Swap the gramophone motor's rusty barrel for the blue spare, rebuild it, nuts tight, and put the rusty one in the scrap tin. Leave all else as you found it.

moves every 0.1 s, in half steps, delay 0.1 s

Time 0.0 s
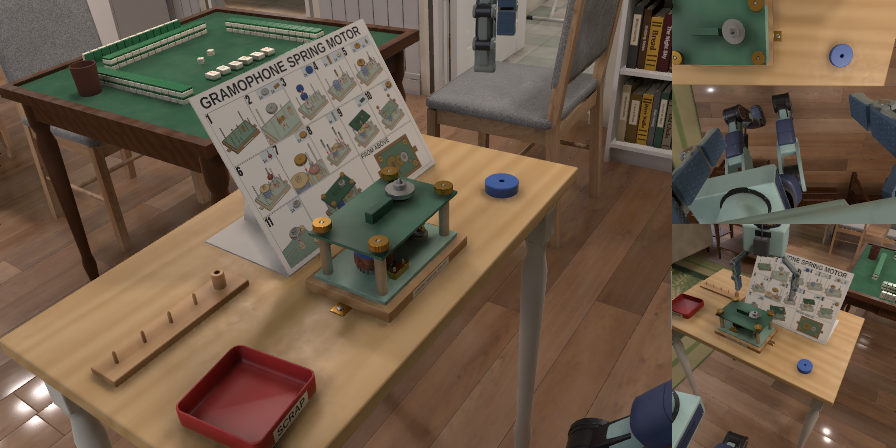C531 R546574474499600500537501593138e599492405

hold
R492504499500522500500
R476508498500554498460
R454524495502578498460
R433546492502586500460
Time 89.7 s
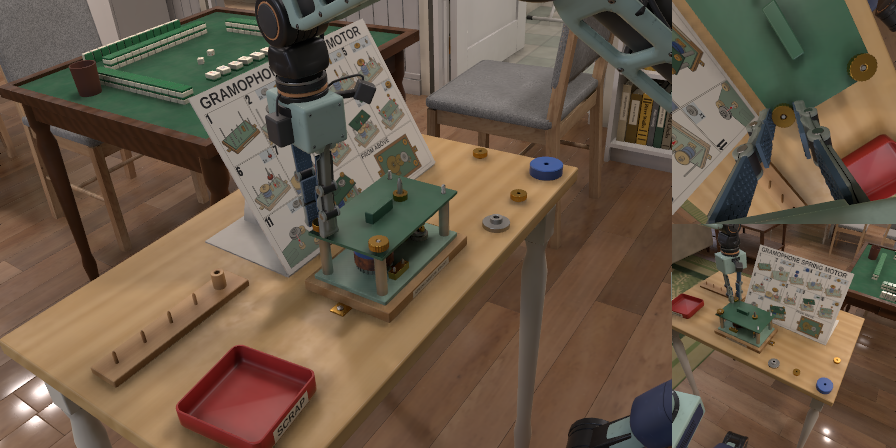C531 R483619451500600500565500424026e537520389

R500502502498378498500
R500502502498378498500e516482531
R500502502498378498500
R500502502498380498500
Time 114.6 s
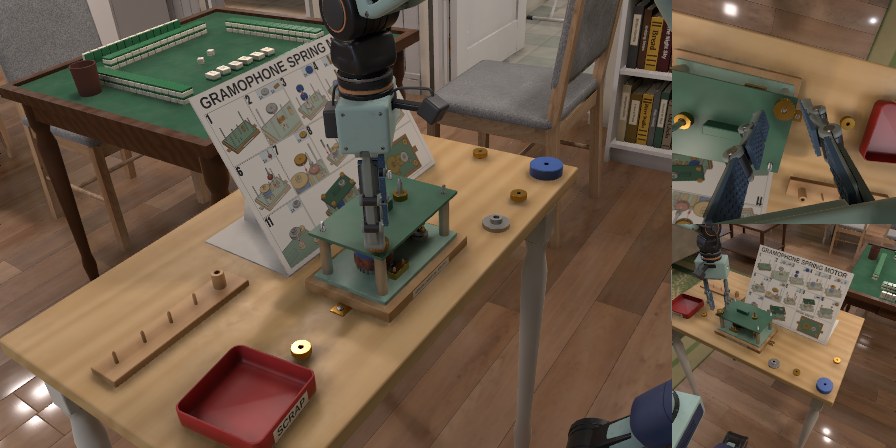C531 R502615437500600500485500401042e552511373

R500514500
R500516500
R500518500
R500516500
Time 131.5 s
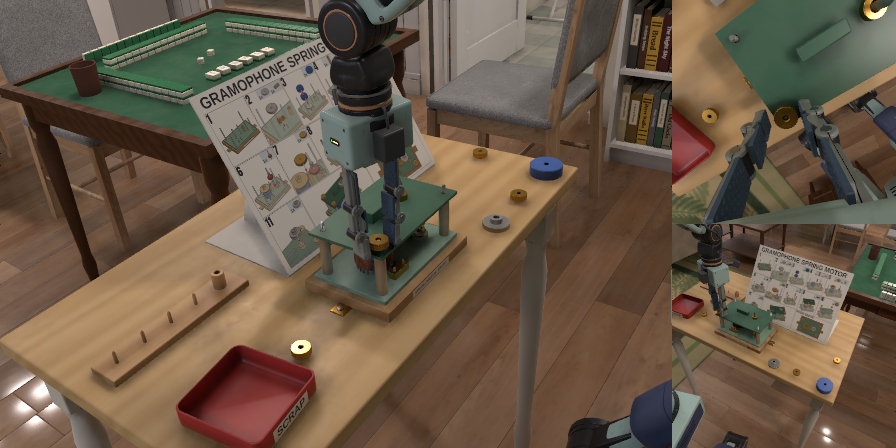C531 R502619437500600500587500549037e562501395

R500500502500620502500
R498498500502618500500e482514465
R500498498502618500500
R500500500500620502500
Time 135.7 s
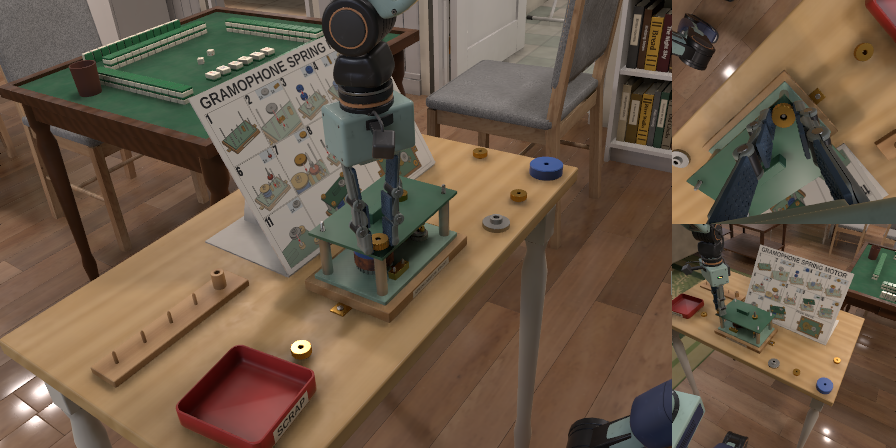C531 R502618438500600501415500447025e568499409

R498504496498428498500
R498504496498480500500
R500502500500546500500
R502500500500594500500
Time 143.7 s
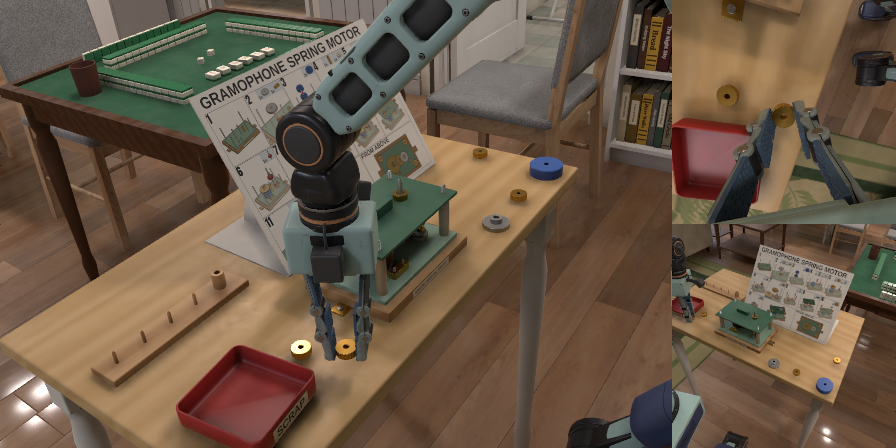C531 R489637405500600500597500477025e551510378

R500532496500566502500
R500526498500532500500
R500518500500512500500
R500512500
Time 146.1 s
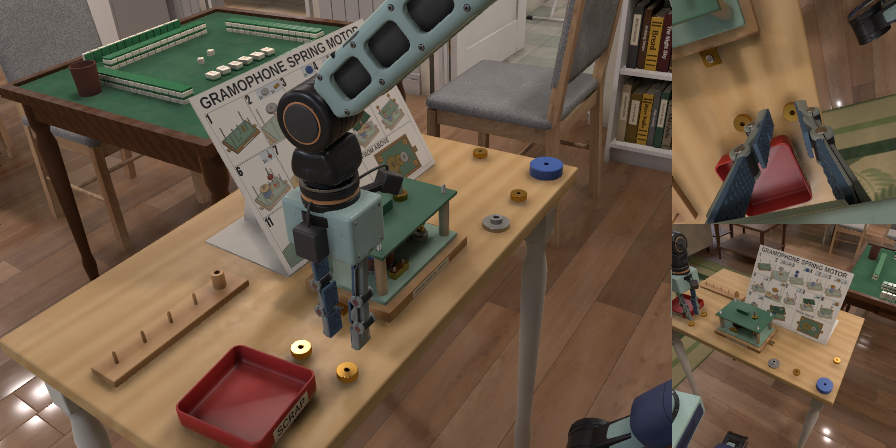C531 R491630410500600500580500439030e552510373

R526442588
R526446594
R527452598
R527458598
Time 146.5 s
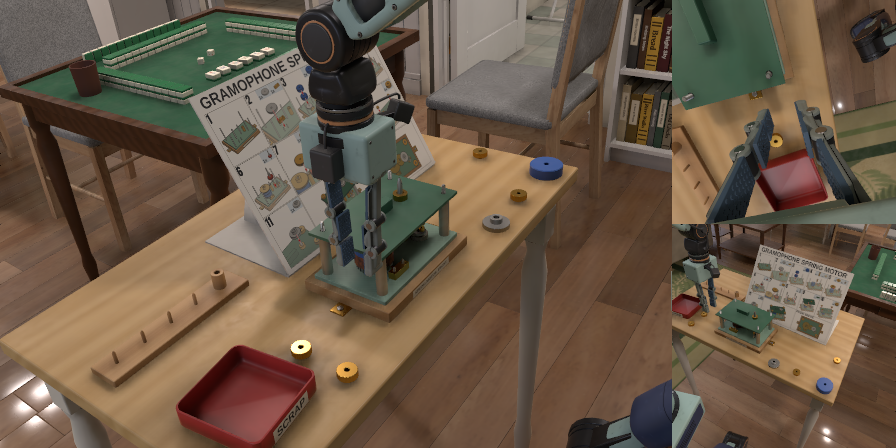C531 R496617429499600500580500439030e557505383

R529464600
R529468602e486504537
R526482594500502498500
R521496581
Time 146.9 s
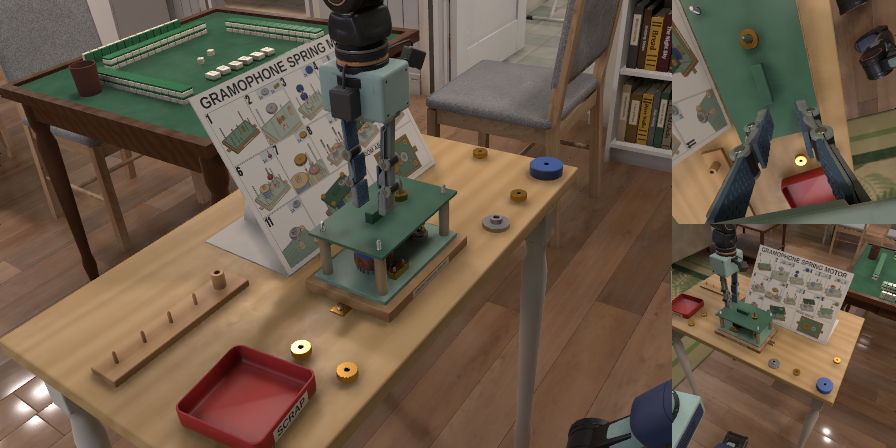C531 R502610451500600500579500439030e557504392

R516518553
R508536524
R500546506
R500544502
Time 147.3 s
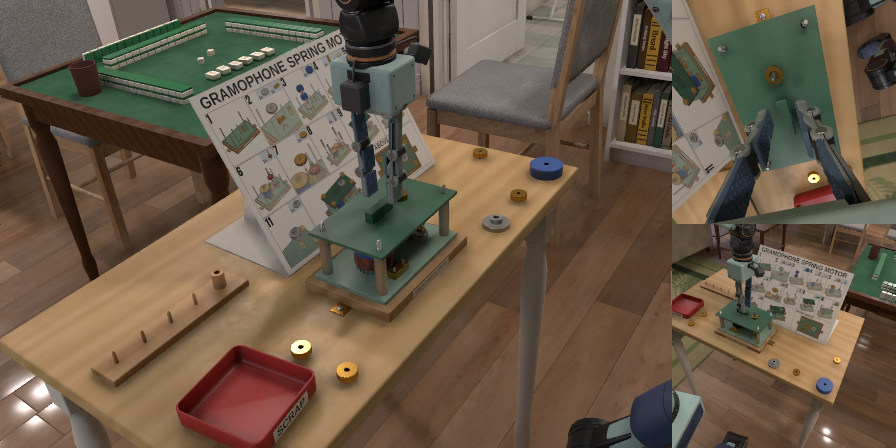C531 R505615461500600499579499439030e552507398

R500528500
hold
hold
hold
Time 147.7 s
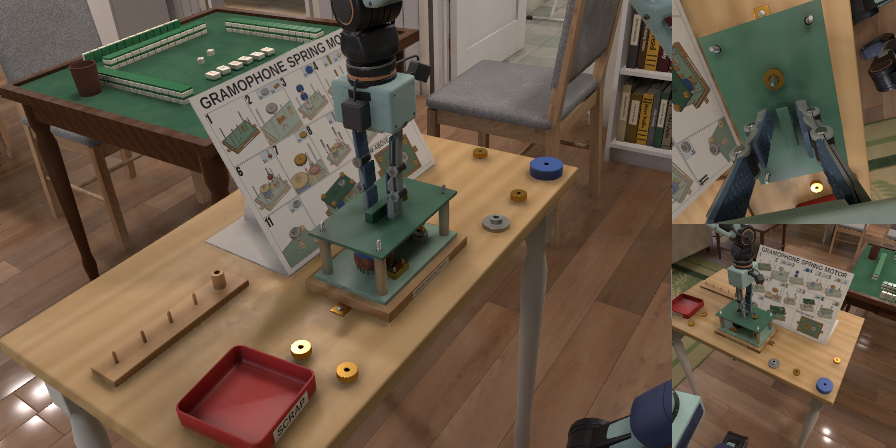C531 R504620461500600500579500439030e549508398

R500500500500500500470
hold
hold
hold
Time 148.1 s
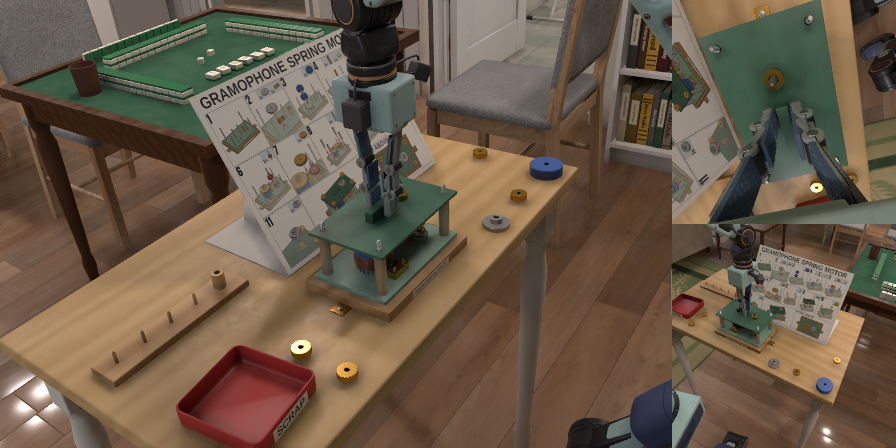C531 R505620461500600500579500439014e549508398

hold
hold
hold
hold
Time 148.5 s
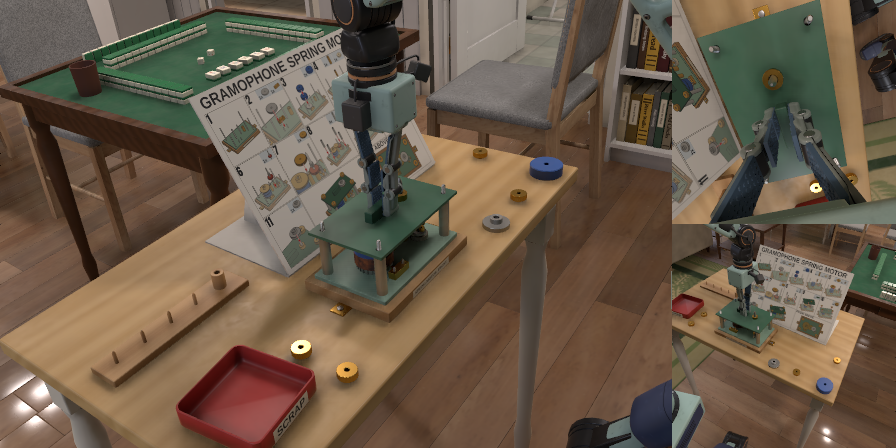C531 R505620461500600500579500439013e549508398

R502478504
R507454510
R520438529
R538438556
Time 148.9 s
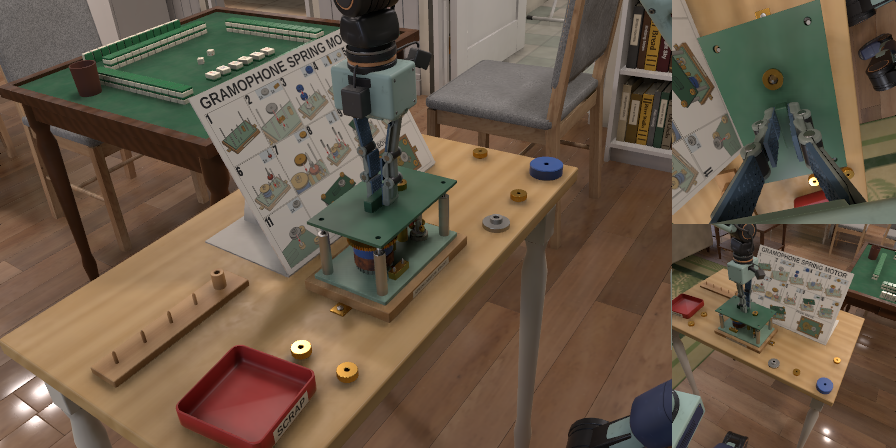C531 R505614462500600499579500439013e551507398

R556450584
R573468607
R560488590
R560502590e485516549
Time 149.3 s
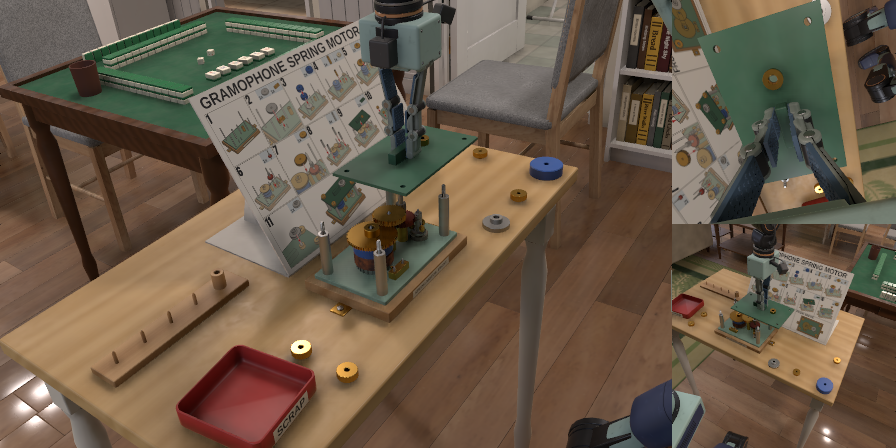C531 R516605479500600499579500439013e555505405

R560518590
R560534586
R557548580
R551558573
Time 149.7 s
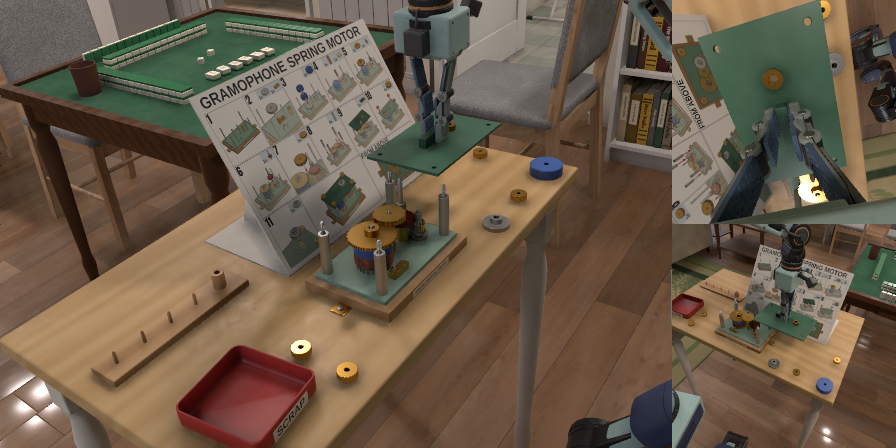C531 R529611498500600499579500439013e552509418

R542572563
R536584554
R527594538
R518592523
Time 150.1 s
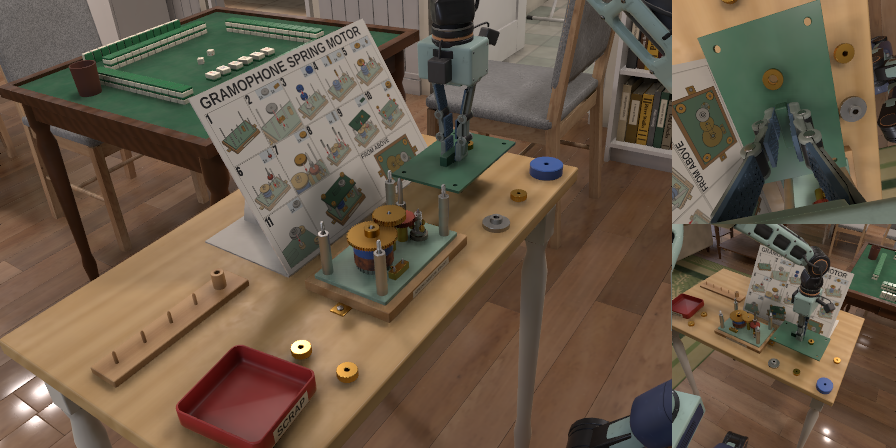C531 R538628511500600499579500439013e548518432

R509574509e478538528
R502548502e483526513
R500524498e492512505
R500510498
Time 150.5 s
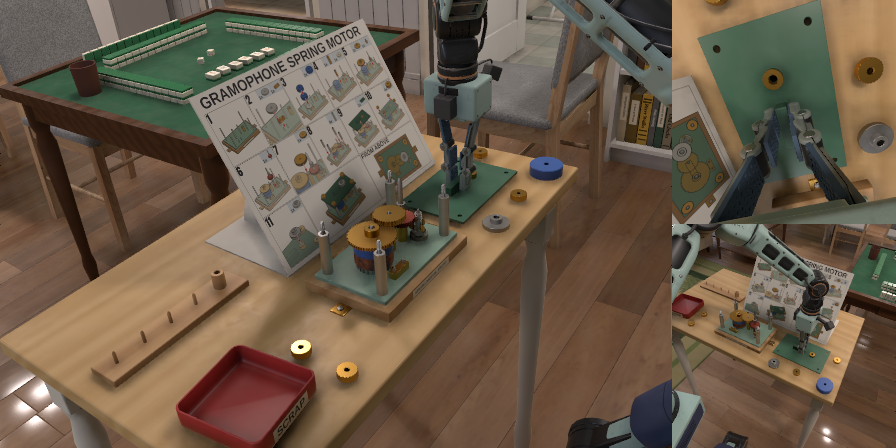C531 R539643514500600500579500439013e544526439

R500502500
hold
hold
R500498500
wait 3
R500500500500500500517
hold
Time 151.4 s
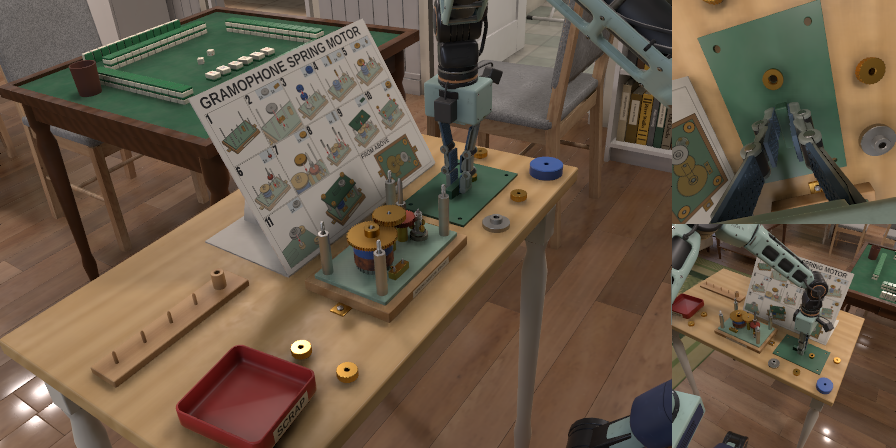C531 R539643514500600500579500439013e544526439

hold
hold
hold
hold
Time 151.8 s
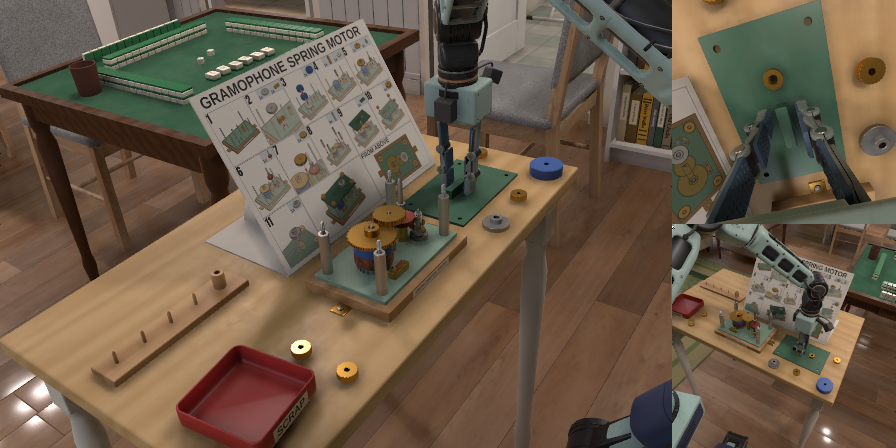C531 R539643514500600500579500439030e544526439

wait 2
R500482500
R498464498
R498446496
R493436490500498498532
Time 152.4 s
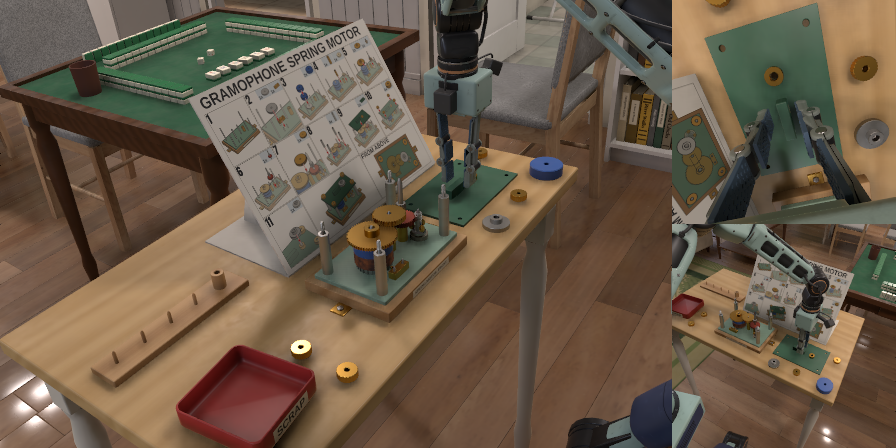C531 R539638513500600500579501439030e545524438

R480430473
R469426454500500500500
R460432439
R453438431
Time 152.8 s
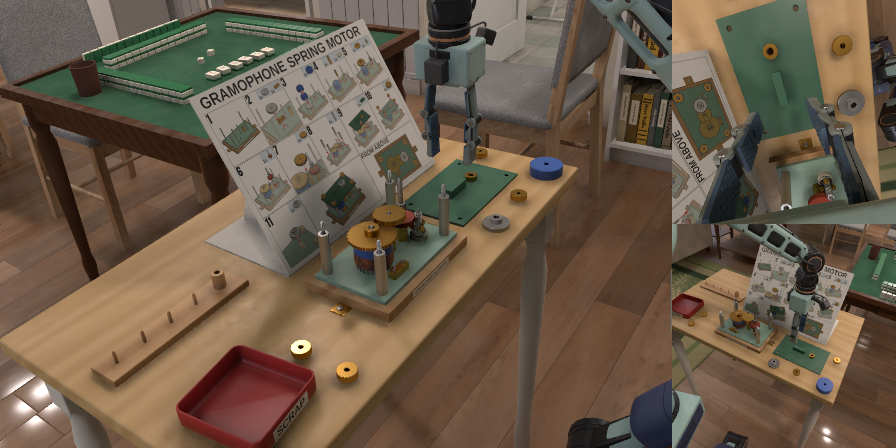C531 R534622506500600501579501439062e548516429

R449448425
R449454423
R449462421
R444468420e510484443
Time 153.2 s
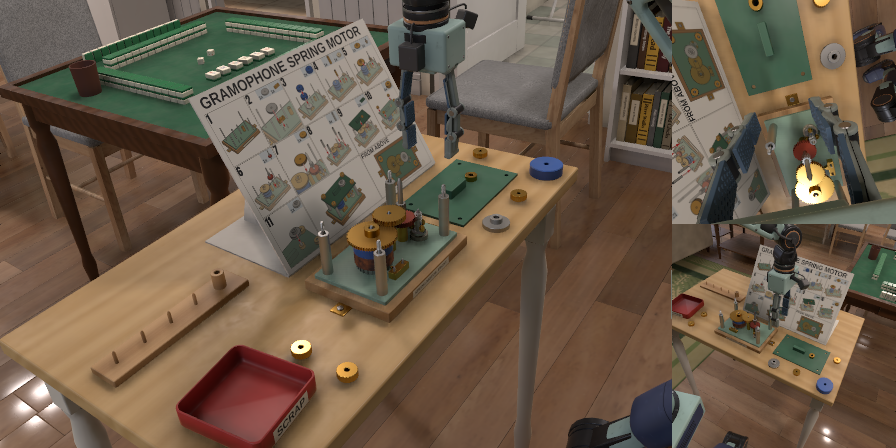C531 R524611490500600501579501439062e552509415

R442480416e506488445
R442494414e505492452
R451516425e497500462
R458538439e486508473
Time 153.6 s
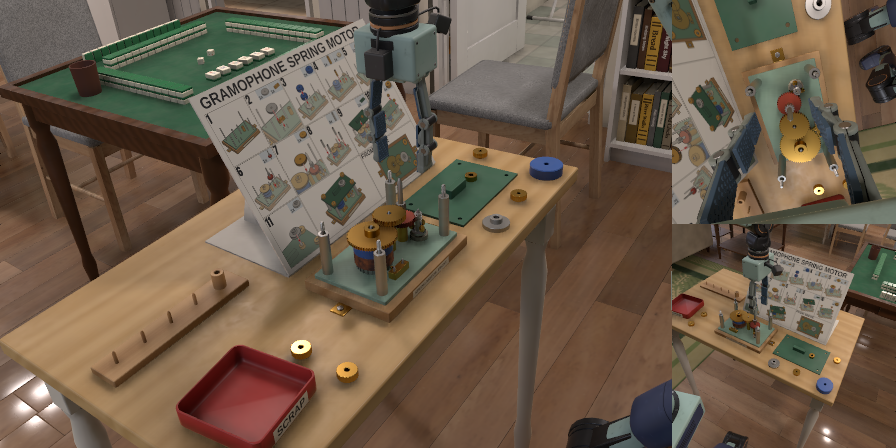C531 R512608471500600501579500439062e554505403

R471558460e477514488
R485568479e472520498
R495562492e474518504
R498544498e482514505
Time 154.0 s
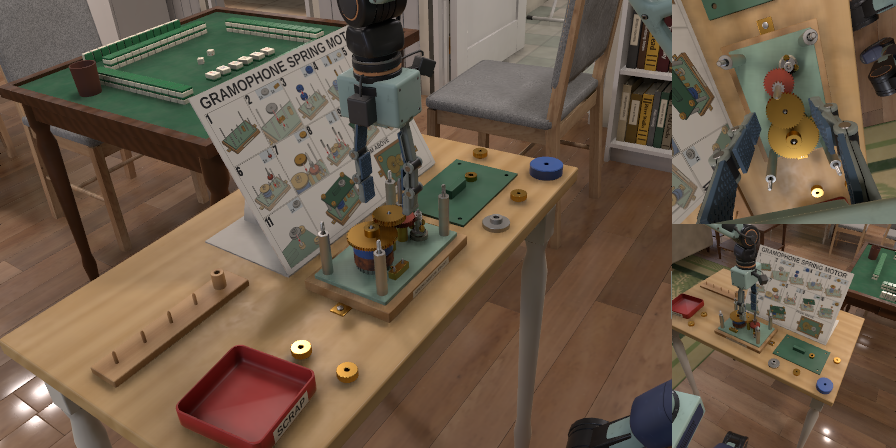C531 R506621464501600500579499439062e549509399

R502524500e490506503
hold
hold
hold
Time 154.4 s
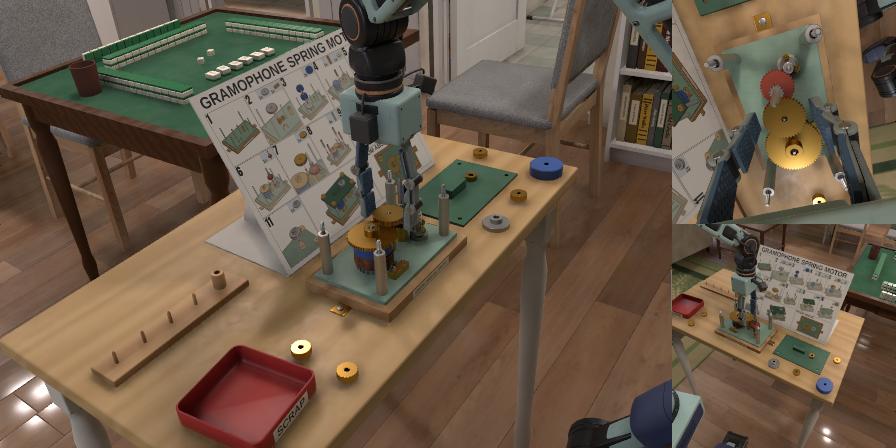C531 R507625464500600500579500439062e546511400

R498500500500500500476
hold
R500500500
hold
hold
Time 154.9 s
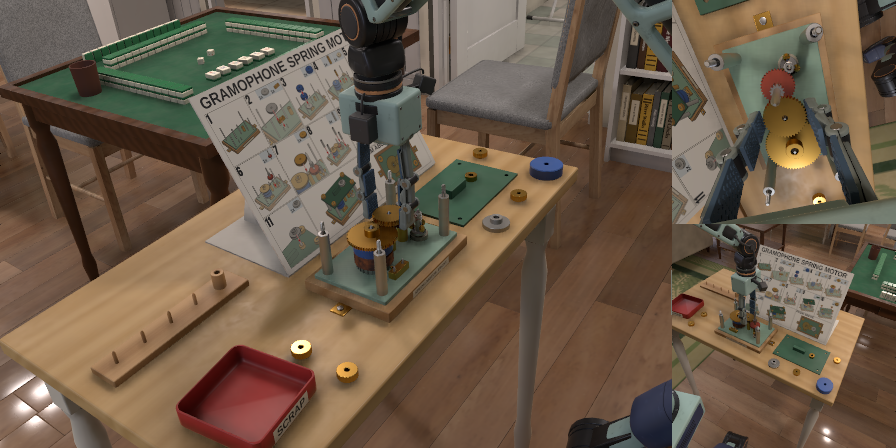C531 R506625464501600500579500439045e546511400

hold
R500500500500500500493
R500500500500500500504
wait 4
R500478500
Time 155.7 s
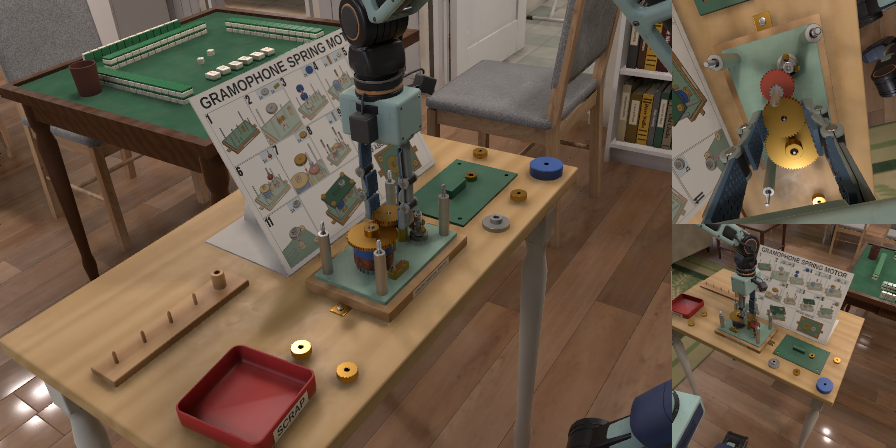C531 R507625464501600500579500439044e546511400

R498456500
R500440500
R500438500500500500500
R498438500500498500500
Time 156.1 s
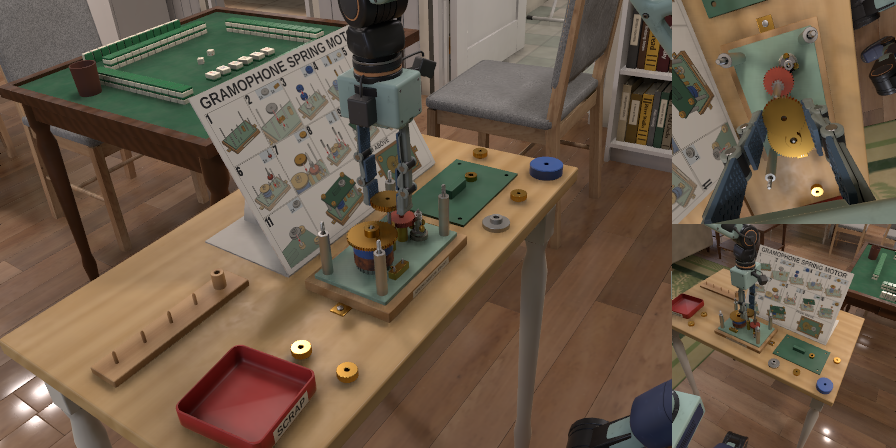C531 R506618464500600500579500439044e550508399

R494446496500492500500
R473470482498472500500
R450494467500454500500
R429510453500446498500
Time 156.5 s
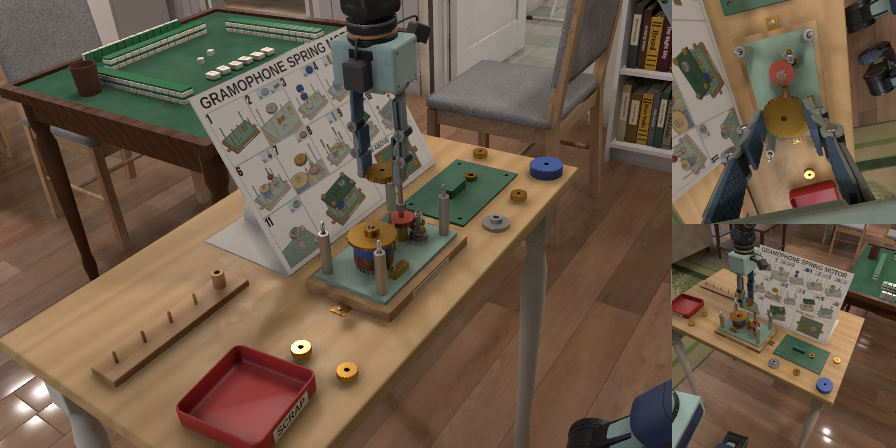C531 R504607462499600500585501447044e555505398

R416518441500446498500
R410522440500446500500
R410524440500446502500
R412526442498446502500
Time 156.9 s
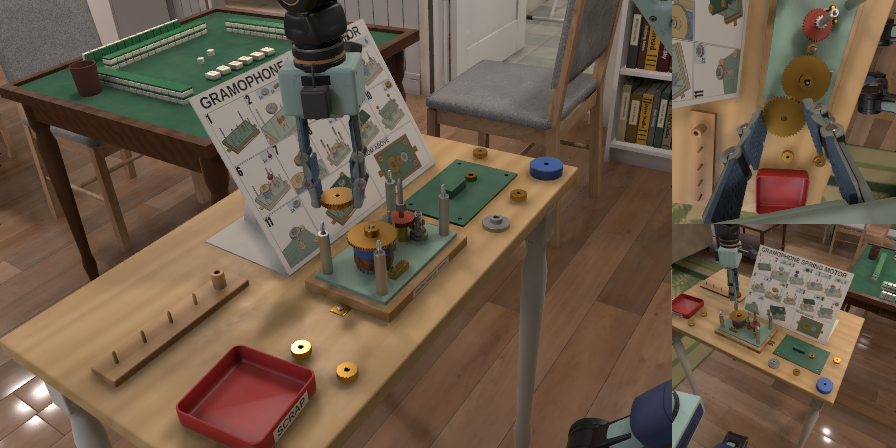C531 R487610450501600501599499485044e548509396

R412530440498446502500e455540491
R412534440498446500500
R414534442500446500500
R414538444500446502500
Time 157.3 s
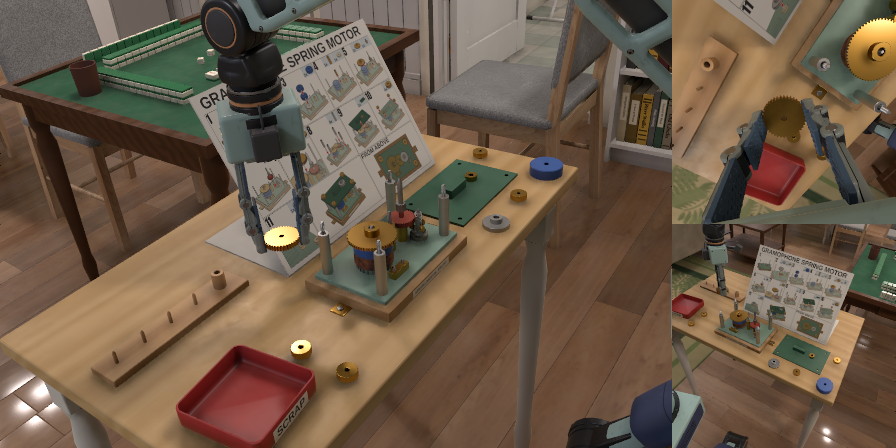C531 R468617437501600500597499526044e538518394

R416544445500448502500
R422554449498446502500
R431560455498448502500
R456562471500458502500
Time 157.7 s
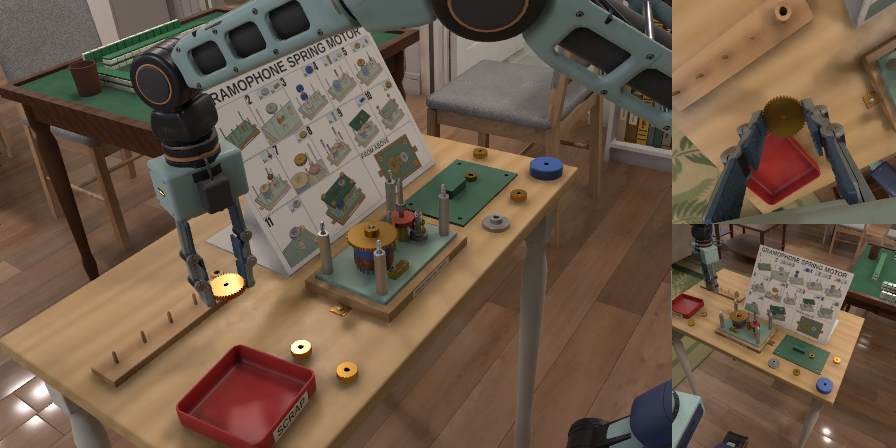C531 R450626425501600500578499562044e528531395

R481560487500470502500
R494556498500484502500
R498548500
R500532500
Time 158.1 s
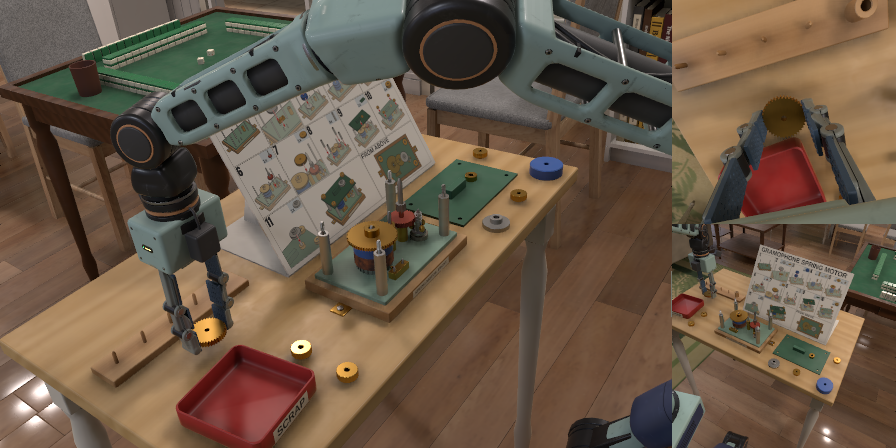C531 R444639421500600500561499579044e522540395

R502516500
hold
hold
R498500500500500500500
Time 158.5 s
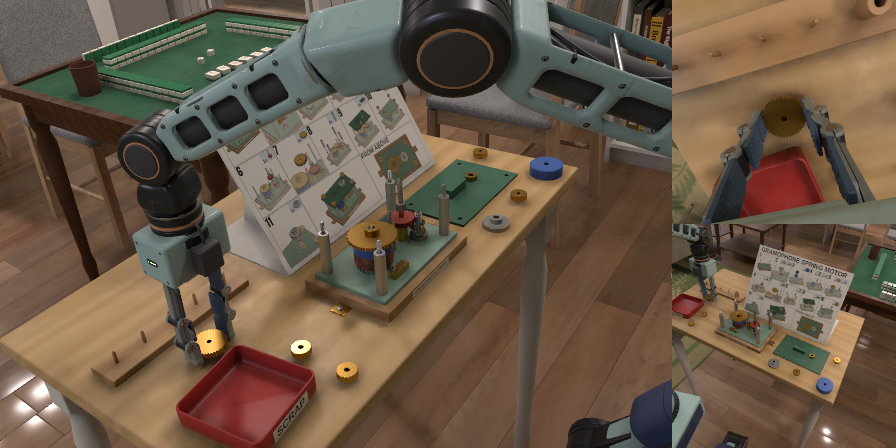C531 R444643421499600500561500579044e522541395

hold
hold
hold
R502502500500500500517
hold
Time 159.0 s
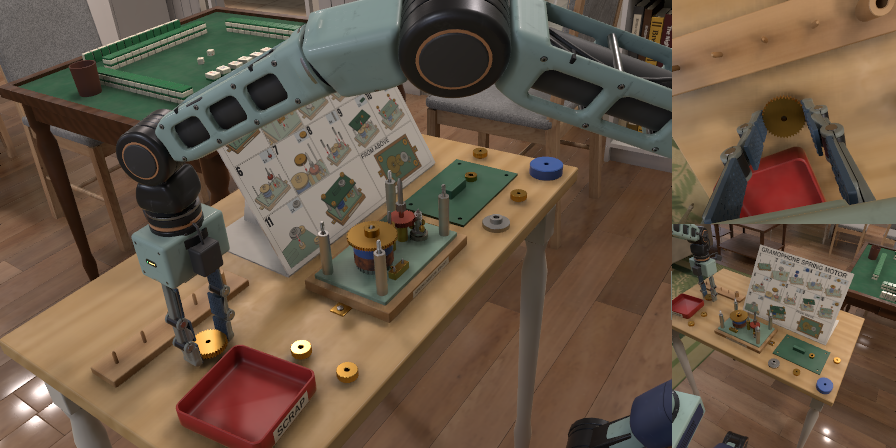C531 R443643421499600500561500579044e522541396

hold
hold
hold
hold
R500484500500500498500
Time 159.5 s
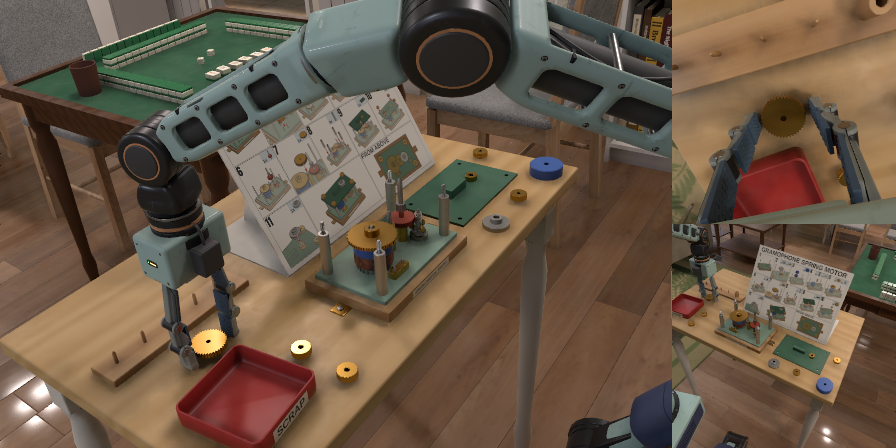C531 R444643421499600500561500579062e522541395

R502468502
R502450502500506500500
R506436504500516500478
R523426512500534500500
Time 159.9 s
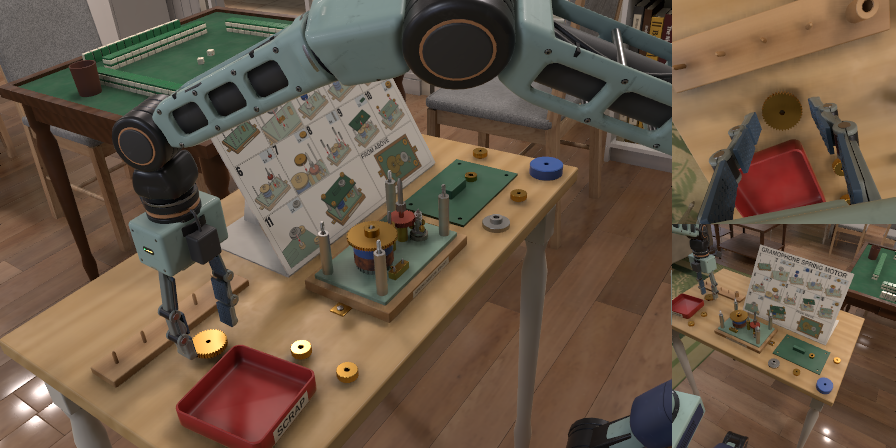C531 R444637421500600500562500578062e523538396

R542426525500550500500
R561434536500556500500
R573446543500556500500
R579458547500556500500
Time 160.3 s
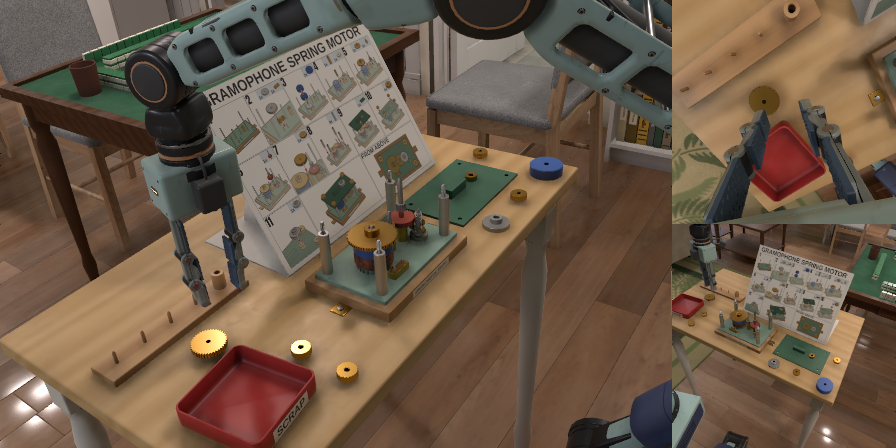C531 R452622426500600500584500554040e531527394

R584466551500556500500
R586474552500556498500
R588480552500556498500
R590490552500556498500e538468497
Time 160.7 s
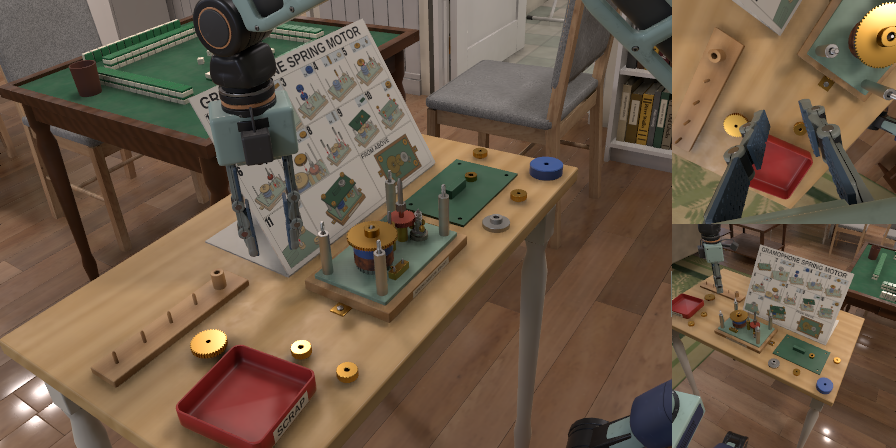C531 R470614437499600500599501514040e542515394

R590496552500556500500e534474498
R588506552500556498500
R584516551500556498500
R567530540502558498500
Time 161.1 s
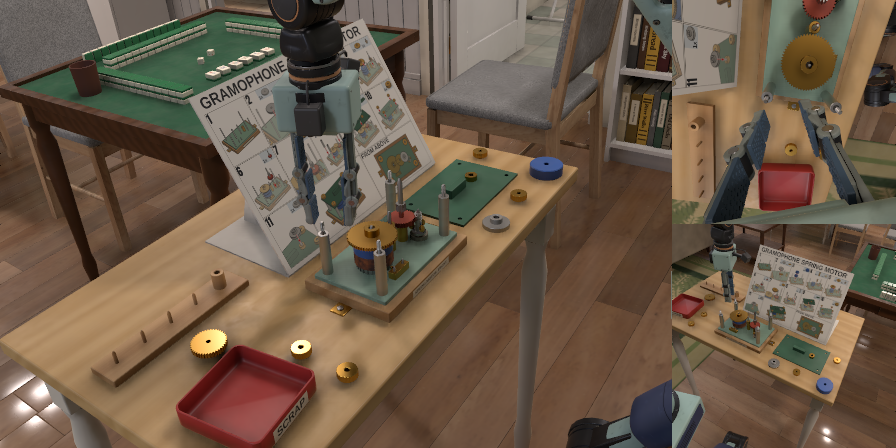C531 R489613448499600500596501472040e550508395

R544542525502552500500
R521546511500532498500
R508542505500514498500
R500524502
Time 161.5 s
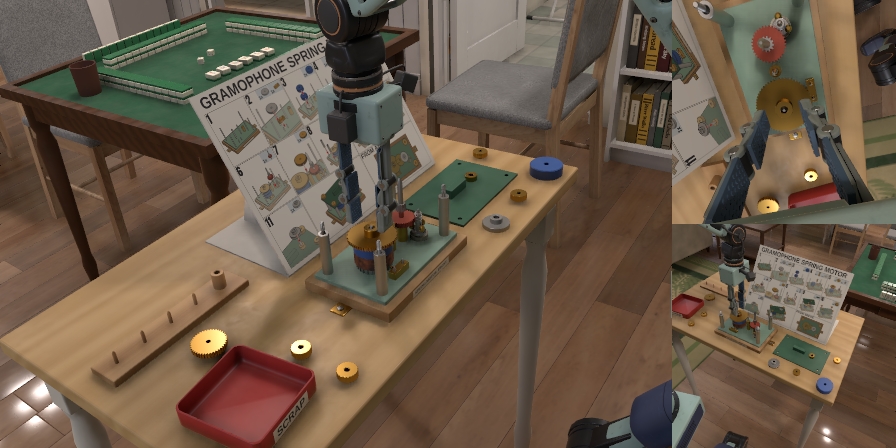C531 R500621454500600500580500440040e549509396

R500508500
hold
hold
R500500500500498500472
hold
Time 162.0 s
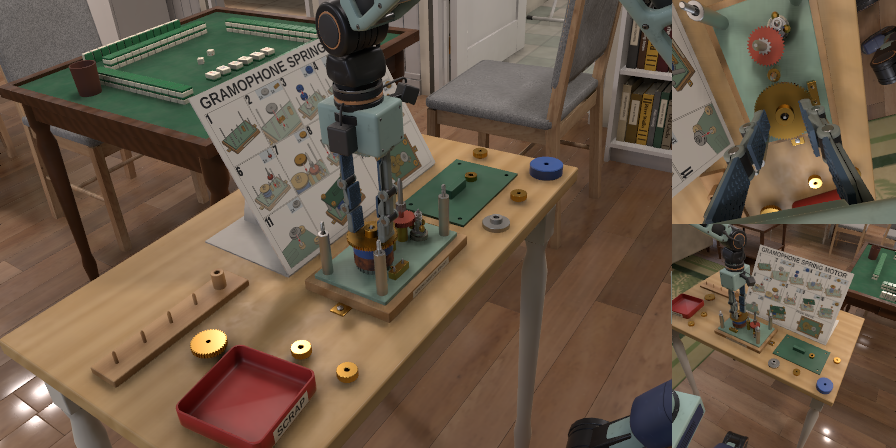C531 R500624454500600500579500439040e547510396

hold
hold
R498500500
hold
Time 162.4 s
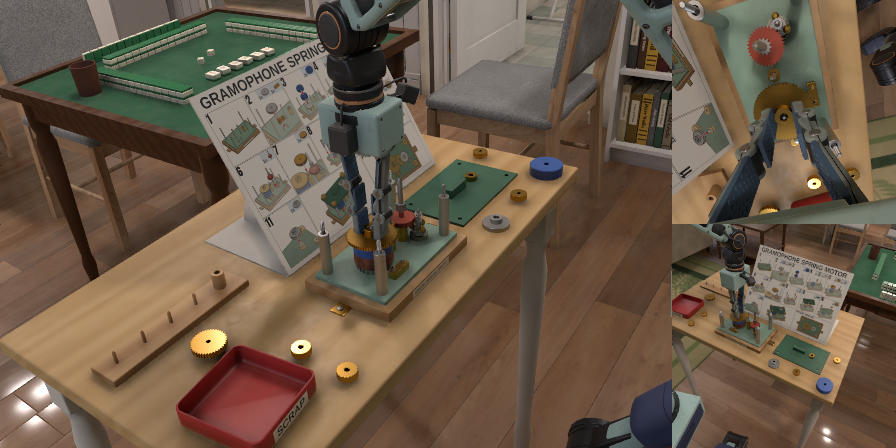C531 R500624454500600500579500439021e547510396

hold
hold
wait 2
R498480500
R498460500
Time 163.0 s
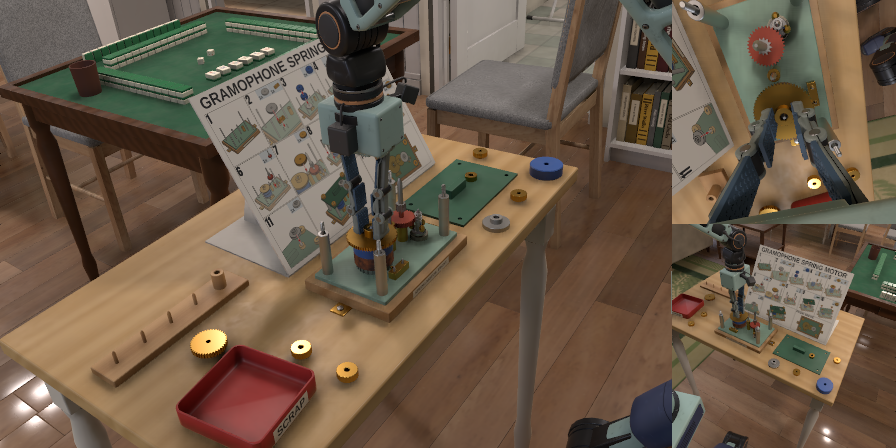C531 R500624454500600500579500439021e547510396

R494448498
R484448493
R457454481
R430466469
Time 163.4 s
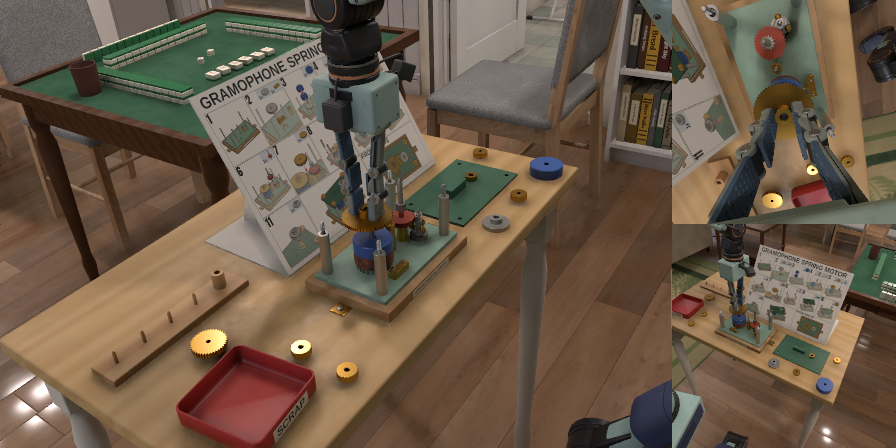C531 R498615454500600500579500439021e551507395

R411484460
R407504458
R411530462
R420552465
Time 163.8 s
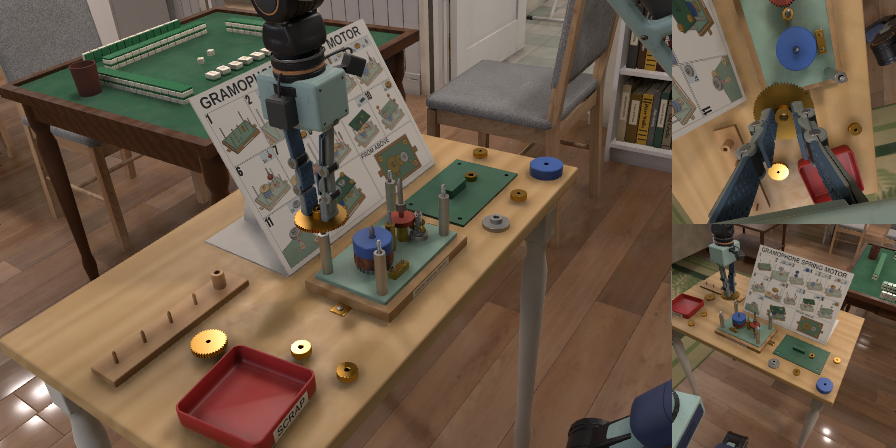C531 R481611446501600500579499439021e543514392

R436574472
R452590479e453554489
R471596488
R484590495502500504500
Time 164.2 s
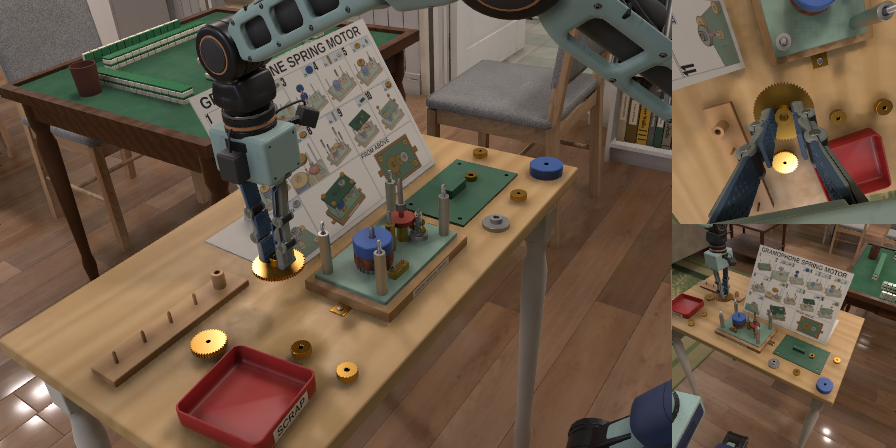C531 R466626439501600499579499439021e532526391

R494572500
R498546502
R500524502
R502512500
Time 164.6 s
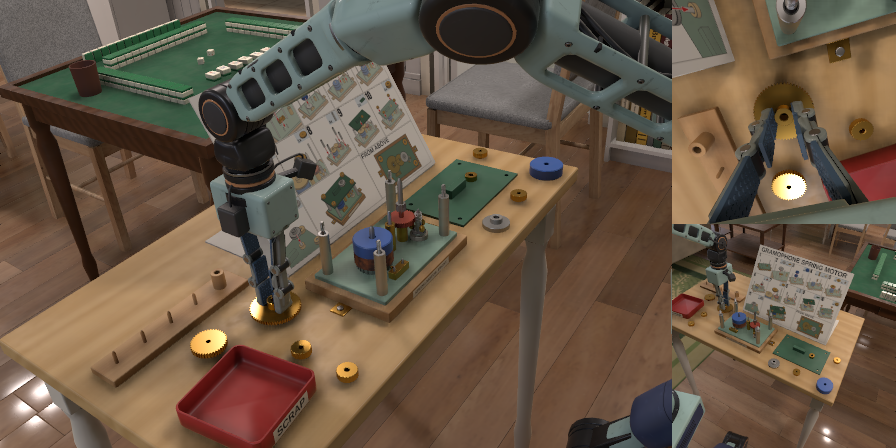C531 R464642438500600500579500439021e527533391

R502504500
hold
hold
R500500500
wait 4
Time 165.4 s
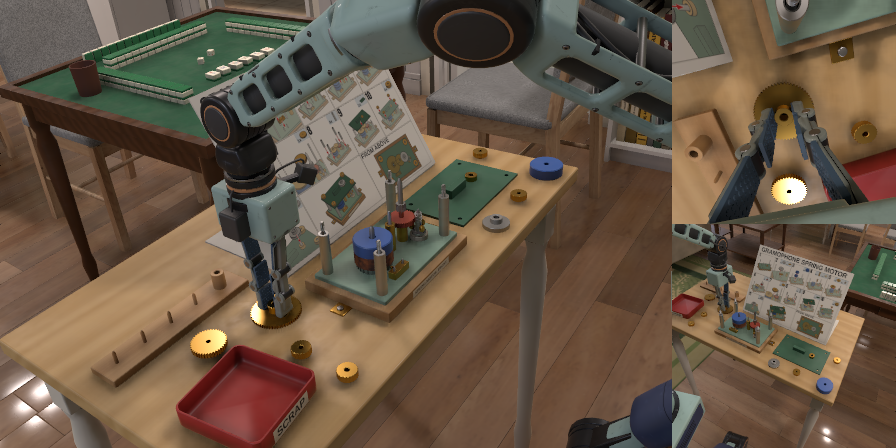C531 R464643438500600500579500439021e526533391

hold
hold
hold
R500500500500500500519
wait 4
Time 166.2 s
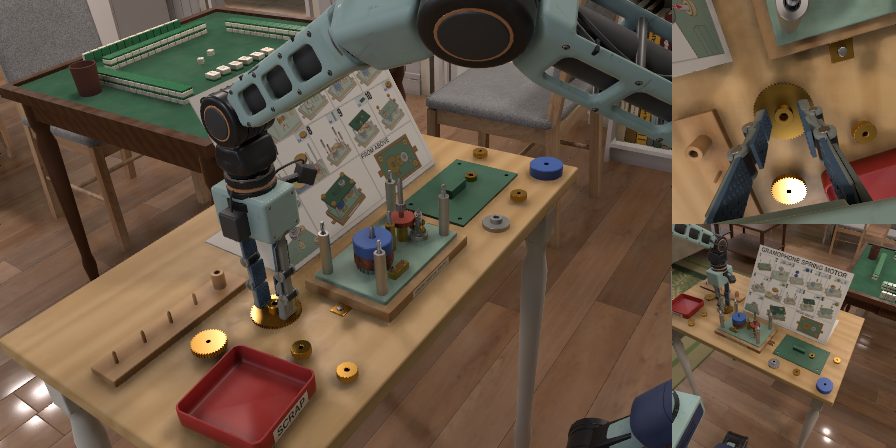C531 R464643438500600500579500439040e526533391

hold
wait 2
R500482500
R502458500500500500535
R510430503
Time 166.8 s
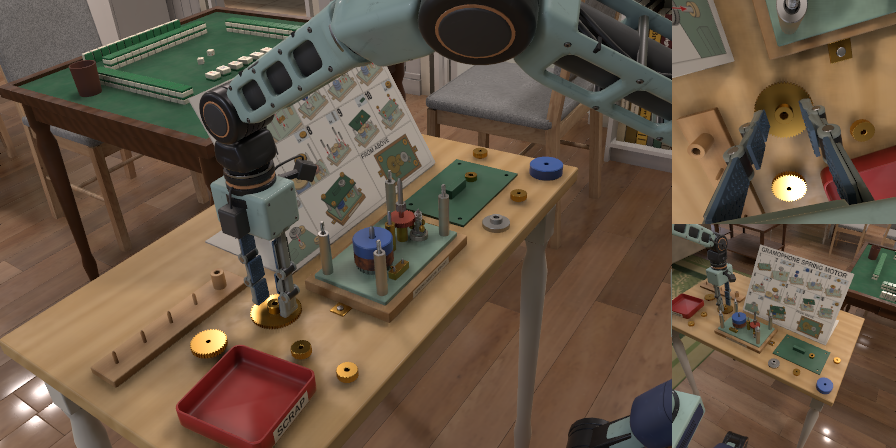C531 R464640439500600500579500439040e527533391

R518412507
R537408516
R558414524
R576434533
